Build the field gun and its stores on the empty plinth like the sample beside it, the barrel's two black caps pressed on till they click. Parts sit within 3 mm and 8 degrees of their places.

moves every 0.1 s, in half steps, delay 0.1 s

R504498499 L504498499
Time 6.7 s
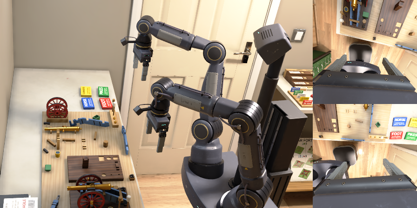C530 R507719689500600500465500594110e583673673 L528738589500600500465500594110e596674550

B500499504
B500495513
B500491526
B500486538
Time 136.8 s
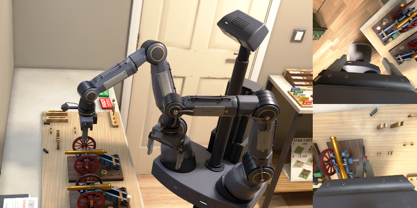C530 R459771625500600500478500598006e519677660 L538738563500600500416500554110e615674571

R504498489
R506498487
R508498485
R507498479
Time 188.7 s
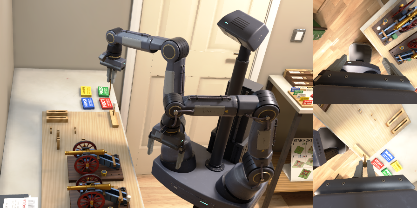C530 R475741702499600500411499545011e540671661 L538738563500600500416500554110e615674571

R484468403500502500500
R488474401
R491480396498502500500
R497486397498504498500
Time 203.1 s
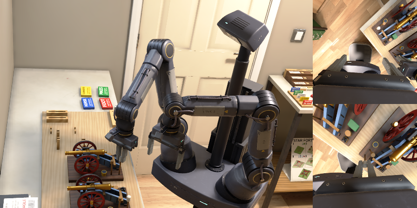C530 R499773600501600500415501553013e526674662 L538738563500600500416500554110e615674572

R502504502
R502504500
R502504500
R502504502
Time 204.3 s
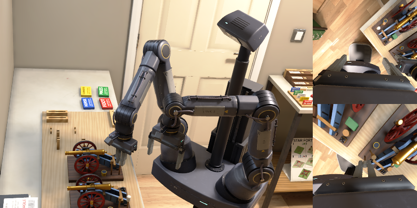C530 R499778600501600501415501553013e522675661 L538738563500600500416500554110e615674572

hold
R504498501
R506498499500500500510
R506498499500500500503
hold
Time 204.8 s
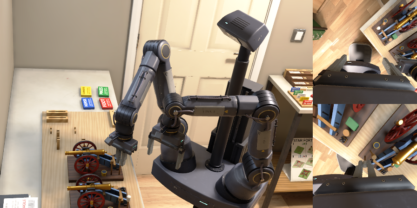C530 R499778600501600501415500553013e522675661 L538738563500600500416500554110e615675572

hold
R504498499
hold
R504498499500500500511
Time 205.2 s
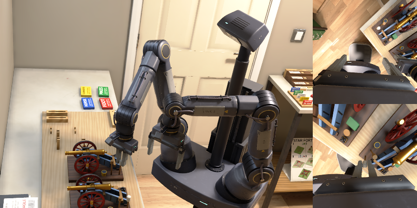C530 R500778600501600501415501553016e522675661 L538738563500600500416500554110e615674572

hold
R502500502
hold
R502494502
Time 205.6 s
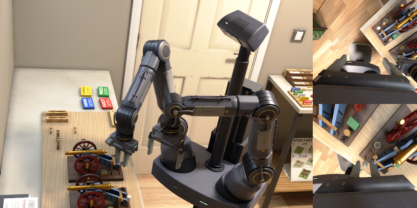C530 R500778600501600501415501553027e522675661 L538738563500600500416500554110e615674572

R502472500
R500452500
R492442501
R478440504498500500533
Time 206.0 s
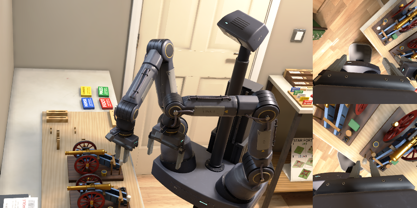C530 R500771600501600501415501553027e526675662 L538738563500600500416500554110e615674572

R457432507
R439424510
R429422510
R427426510502500502500
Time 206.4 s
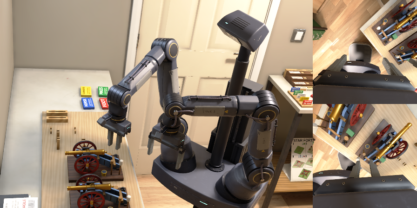C530 R489756601501600500415501553034e530674664 L538738562500600500416500554110e615675571

R433436509
R441446510
R455462508
R468478505
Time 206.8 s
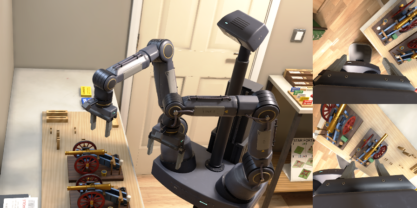C530 R474743603501600500415500553060e525675662 L538738562500600500416500554110e615674571

R484490503
hold
hold
hold
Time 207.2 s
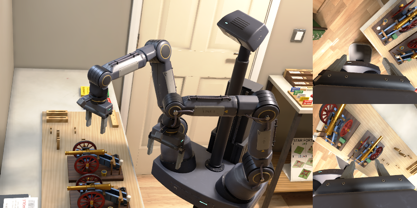C530 R471741603500600501415500553060e523675661 L538738563500600500416500554110e615674572

hold
hold
hold
hold
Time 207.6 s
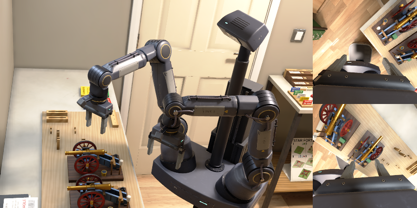C530 R471741603500600501415500553060e523675661 L538738563500600500416500554110e615674572

hold
hold
hold
hold
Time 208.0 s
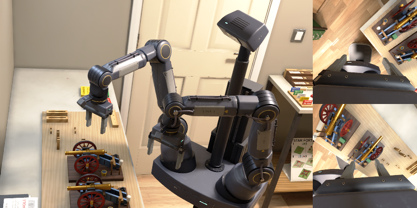C530 R471741603500600501415500553060e523675661 L538738563500600500416500554110e615674572

done
